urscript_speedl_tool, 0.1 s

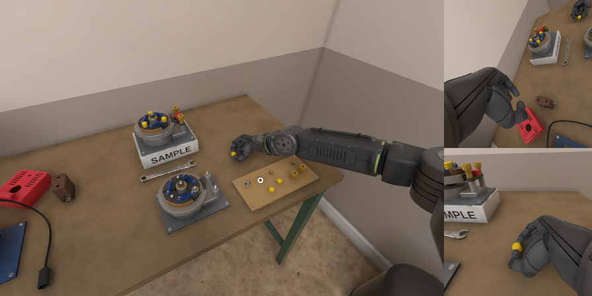R 35 476 472, -64 75 -15, -22 0 98, 4, tips 14 27 90, 16 49 92, 6 38 53, -9 36 47, -19 35 42. L -442 244 269, 0 100 0, -28 0 -96, 4, tips 15 -27 91, 15 -51 91, 6 -36 63, -8 -34 55, -18 -33 50. Base. Camera 490, 0 68 73, 100 0 0

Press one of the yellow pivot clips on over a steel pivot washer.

speedl(in_tool([-0.005, 0.000, 0.005, 0.00, 0.00, 0.00]), a=5) # right
rq_move(255) # right
set_thumb([0.000, 0.000, 0.000]) # right
set_index([0.000, 0.000, 0.000]) # right
set_middle([0.000, 0.000, 0.000]) # right
set_ring([0.000, 0.000, 0.000]) # right
set_little([0.000, 0.000, 0.000]) # right
speedl(in_tool([0.000, 0.000, 0.000, 0.00, 0.00, 0.00]), a=5) # left
rq_move(243) # left
set_thumb([0.000, 0.000, 0.000]) # left
set_index([0.000, 0.000, 0.000]) # left
set_middle([0.000, 0.000, 0.000]) # left
set_ring([0.000, 0.000, 0.000]) # left
set_little([0.000, 0.000, 0.000]) # left
set_base([0.000, 0.000, 0.00])
